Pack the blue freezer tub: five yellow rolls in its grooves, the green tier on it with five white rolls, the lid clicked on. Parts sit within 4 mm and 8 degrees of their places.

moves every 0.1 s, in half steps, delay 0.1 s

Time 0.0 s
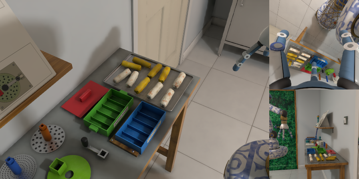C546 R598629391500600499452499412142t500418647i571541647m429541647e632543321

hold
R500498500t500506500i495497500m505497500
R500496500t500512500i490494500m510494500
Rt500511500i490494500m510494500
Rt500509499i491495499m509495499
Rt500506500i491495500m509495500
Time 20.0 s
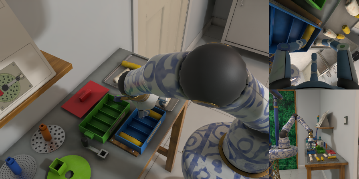C546 R514670395527586543545449574050t500467647i528517646m472516646e529563317

R473466613480496510500
R473478620478494512500
R472490622477494515500
R471498626477494515500
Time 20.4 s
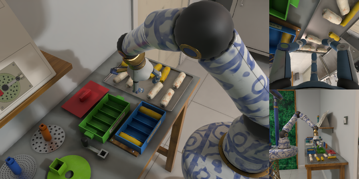C546 R508665416520593531545463581050t500467647i528517646m472516646e528560336

R468508625477494515500
R470514623475494515500
R469522621475494515500
R471530614477492513500
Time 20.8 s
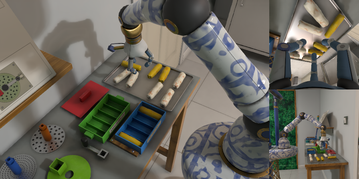C546 R501667442510599514545483588050t500467647i528517646m472516646e526566364

R474536594480494512500
R478540579484496511500
R485538552490498507500
R490536530495498505500
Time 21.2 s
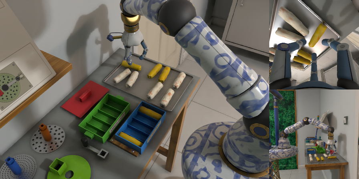C546 R496675462503600500542499591050t500467647i528517646m472516646e527587392

R493522512
R497508503
hold
hold
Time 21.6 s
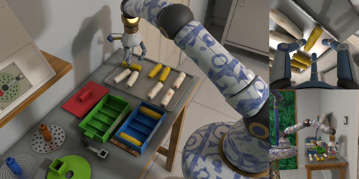C546 R495678463501600499542500591050t500467647i528517646m472516646e527590394

R500512500
R500522500
R498524501
R498522501
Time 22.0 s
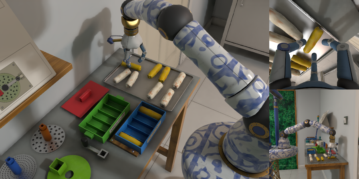C546 R495681463501600499542500591050t500467647i528517646m472516646e526591394

R500518500
R502514499
R500512500
R500510500
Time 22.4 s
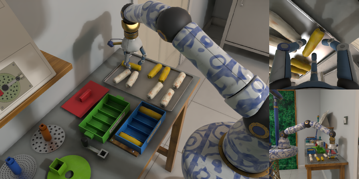C546 R495685463501600499542500591050t500467647i528517646m472516646e526593395

hold
hold
hold
Rt500506500i496497500m504497500
Rt500511500i491495500m509495500
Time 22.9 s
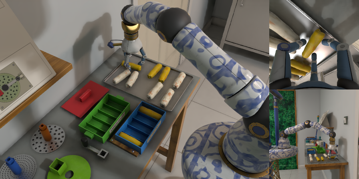C546 R495685463501600500542500591050t500467647i528517646m472516646e526593395

Rt500509500i493496500m507496500
Rt500503499i496498499m504498499
Rm502498498
Rt500504498i496496498m504496498
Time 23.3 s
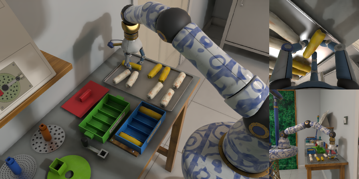C546 R495685463501600500542500591037t500473647i522514646m478514646e526593395

Rt500506498i497496499
R500498500t500506499m502497500
R500484500
R500460500
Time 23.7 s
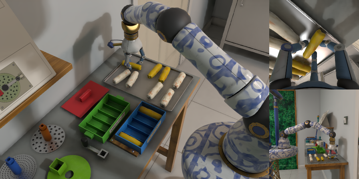C546 R495685463501600499542500591034t500474647i521513646m479513646e526593395

R501444481
R504438449500502500500
R506444415500504500500
R507458396500504500500e499418415
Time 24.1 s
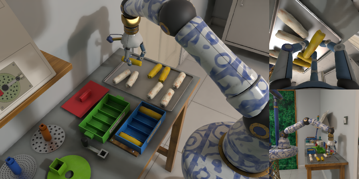C546 R495674456501600500543500590033t500475647i521513646m479513646e527584390

R508472386498504499500
R509480381498506499500
R509484381
R509488381499504498500
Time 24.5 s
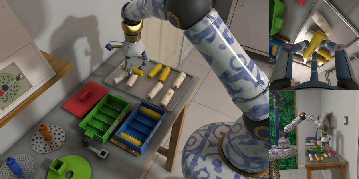C546 R497668429500600500546500589033t500475647i521512646m479513646e530564367

R509492381499506498500
R508496379498506499500t500503499i499497500m501496499
R509498381498504499500
R506502380498504499500
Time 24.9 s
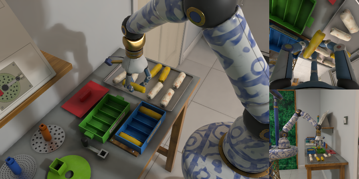C546 R499667404501600500549500587033t500475647i521512646m479512646e537555352

R507506382498506499500
R508512386
R507516398498504501500
R506520415498504501500
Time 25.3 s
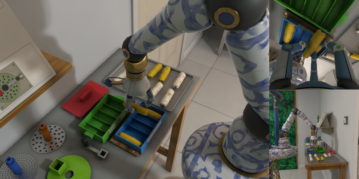C546 R501669380501600500552500586033t500475647i521512646m479511646e543550342

R503524435
R502524456
R501518475
R502508491
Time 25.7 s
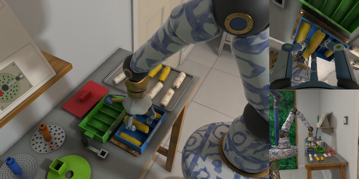C546 R501674370502600499553500585033t500475647i521512646m479511646e543550339

hold
hold
hold
R500514500
R500528500
